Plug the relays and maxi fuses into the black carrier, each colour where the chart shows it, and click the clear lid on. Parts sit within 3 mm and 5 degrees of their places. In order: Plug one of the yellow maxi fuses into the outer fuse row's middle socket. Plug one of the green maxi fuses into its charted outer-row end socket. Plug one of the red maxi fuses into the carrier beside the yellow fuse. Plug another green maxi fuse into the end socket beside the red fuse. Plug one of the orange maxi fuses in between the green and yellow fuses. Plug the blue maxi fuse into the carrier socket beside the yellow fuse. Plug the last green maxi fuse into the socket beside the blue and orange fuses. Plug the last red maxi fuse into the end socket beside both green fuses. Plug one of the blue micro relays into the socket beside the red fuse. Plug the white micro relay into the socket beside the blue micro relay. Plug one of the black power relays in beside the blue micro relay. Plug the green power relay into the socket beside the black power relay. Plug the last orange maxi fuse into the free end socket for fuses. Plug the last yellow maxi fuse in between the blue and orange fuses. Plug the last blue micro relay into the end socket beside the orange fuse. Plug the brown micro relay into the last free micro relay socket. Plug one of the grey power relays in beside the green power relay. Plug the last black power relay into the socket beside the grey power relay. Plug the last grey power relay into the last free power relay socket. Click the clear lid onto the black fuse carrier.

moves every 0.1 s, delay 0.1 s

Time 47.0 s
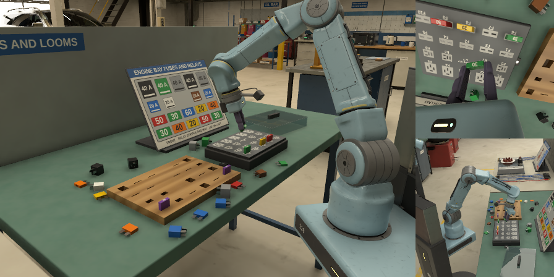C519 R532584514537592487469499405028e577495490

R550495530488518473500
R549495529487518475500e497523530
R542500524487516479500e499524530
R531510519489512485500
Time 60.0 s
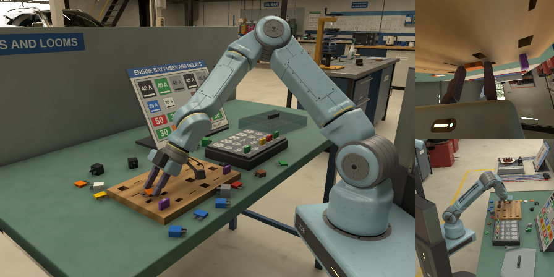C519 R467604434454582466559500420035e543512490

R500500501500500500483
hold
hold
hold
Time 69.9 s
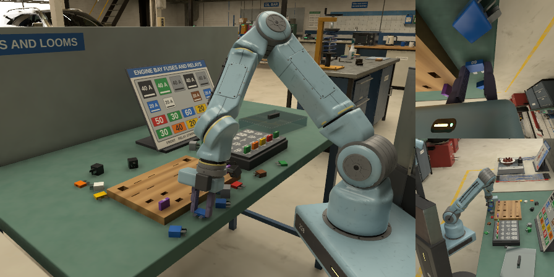C519 R500607418489598483587501450028e541509483

R492479519500505500500
R487488530499507500500
R483495538499509500500
R485505534500508499500
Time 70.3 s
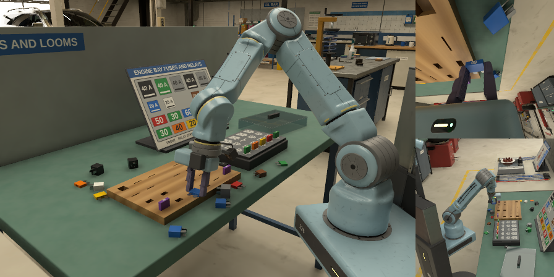C519 R496599428488598483582500443028e548507488

R491517520501505499500e495510510
R496519508501502500500
R499510503
hold
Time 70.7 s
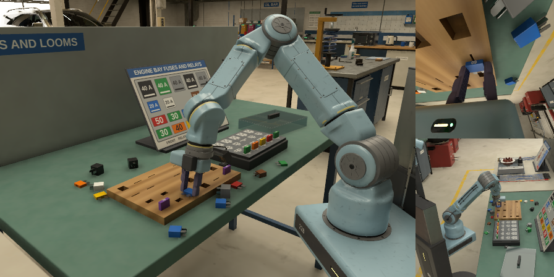C519 R492604436488598484578500438028e548511493

hold
hold
R500500500500500500510
R500500500500500500507
hold
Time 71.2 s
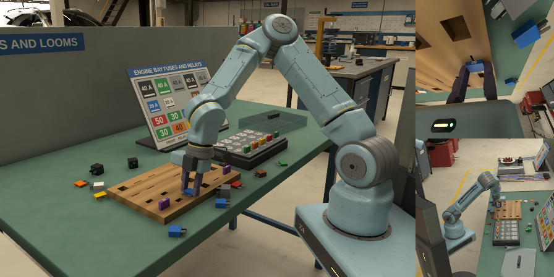C519 R493604436487598484578500438030e548511493

hold
R500500499
R501500499
R501500499497500502500
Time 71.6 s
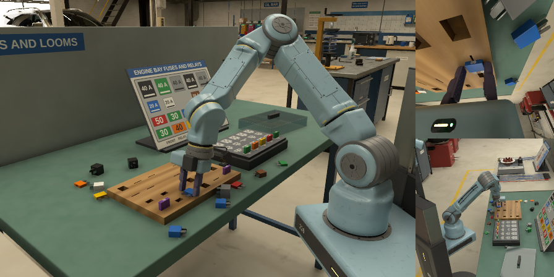C519 R493604436487598484578500438035e548510493

R501498500494500505500
R501497502489500509500
R501498502482500514500
R501499503481500515500
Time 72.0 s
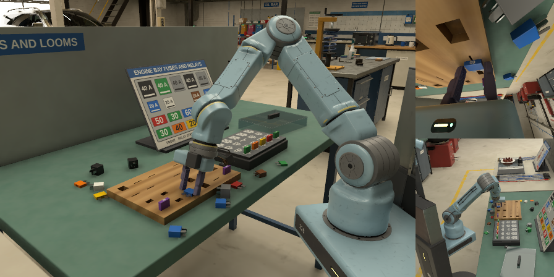C519 R493603436478593472578500438035e552511497

R502500501485500512500
R501500499491500507500
R500501500496500503500
R500501501499500501500
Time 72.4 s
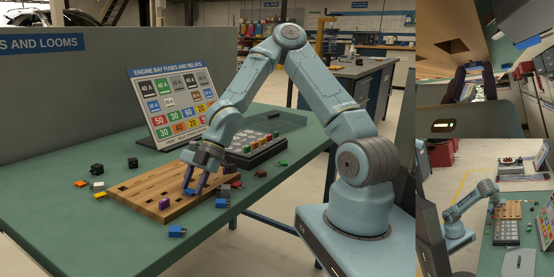C519 R493603436465582455578500438035e559516507

hold
hold
hold
R500500500500500500484
hold
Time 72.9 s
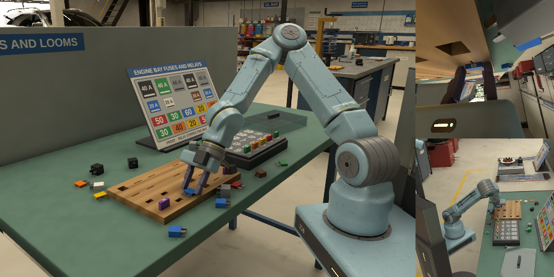C519 R494604436464582455578500438035e559516508

hold
hold
R500497500
R502486503501502499500
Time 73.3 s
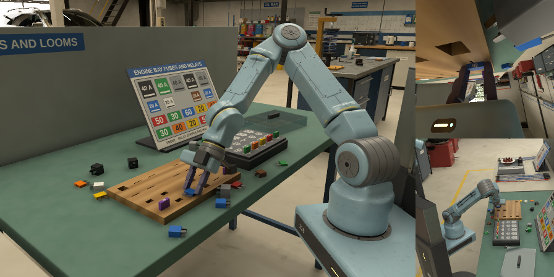C519 R494604436464582455578500438028e559516508

R504476508503505497500
R511476519508511492500e524479491
R517483530512517487500
R522489539514522483500
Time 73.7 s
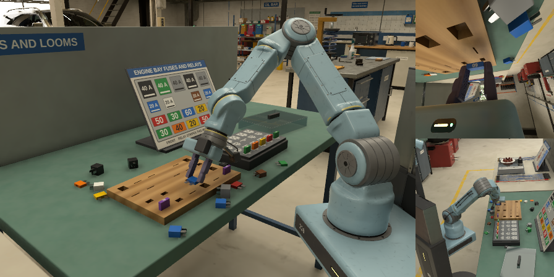C519 R496596441466586463572500431028e567511506

R525493545515525479500
R527495548514526476500
R527495548511526475500e504486481
R527494548509527474500e499493490
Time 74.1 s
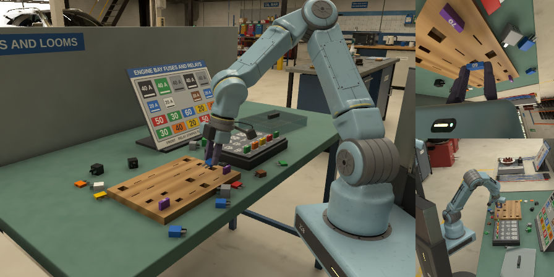C519 R506592459485599492544499410028e576499495

R527494548507527473500e494499496
R527495548503527472500e491505503
R527495549500527472500e489510510
R527495550498527472500e489515517
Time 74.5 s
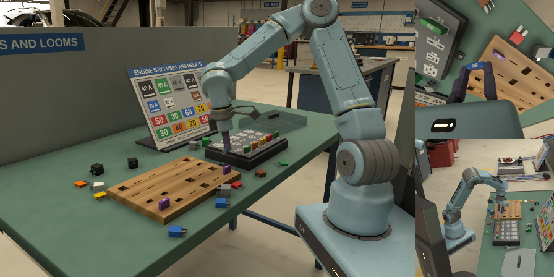C519 R518589480523597500504499400028e575498493

R527495549496527472500e489520522
R528495549492527473500e490523526
R527495548490526475500e492526528
R524500544489523478500e493528528
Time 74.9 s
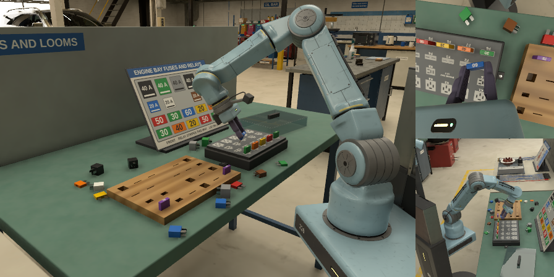C519 R529586501556580478464499407028e571505502

R520506537490519482500e494528526
R513514524493512489500
R506519512496506495500
R502514504
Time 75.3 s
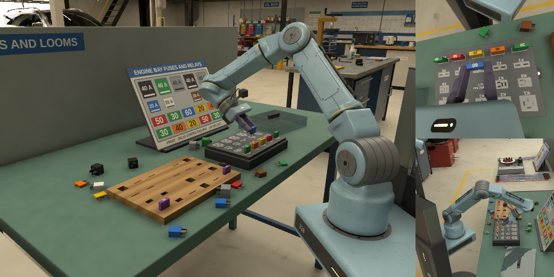C519 R537588517564559451439500421028e568516512

R501505501500501499500
hold
hold
hold
